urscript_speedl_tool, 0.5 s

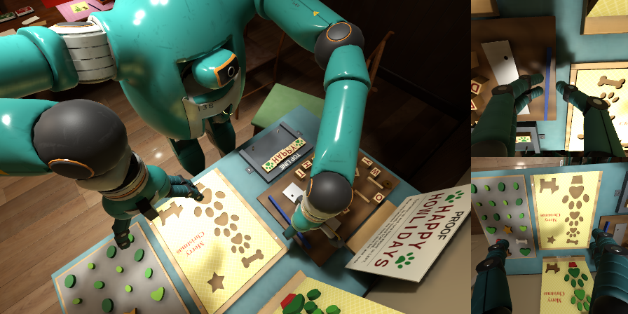R -145 399 126, 0 100 0, 78 0 63, 126, tips 0 -75 146, 12 74 147, -12 74 147. L 151 598 153, 0 100 1, -83 0 -55, 19, tips 0 19 145, 12 -17 146, -12 -17 146. Base. Camera 664, -2 85 53, 100 3 0

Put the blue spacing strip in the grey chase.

speedl(in_tool([0.000, 0.000, 0.000, 0.00, 0.00, 0.00]), a=5) # right
rq_move(0) # right
set_thumb([0.000, 0.000, 0.000]) # right
set_index([0.000, 0.000, 0.000]) # right
set_middle([0.000, 0.000, 0.000]) # right
speedl(in_tool([0.000, 0.000, 0.007, 0.00, -0.01, 0.01]), a=5) # left
rq_move(216) # left
set_thumb([0.000, 0.000, 0.000]) # left
set_index([0.000, 0.000, 0.000]) # left
set_middle([0.000, 0.000, 0.000]) # left
set_base([0.000, 0.000, 0.000])
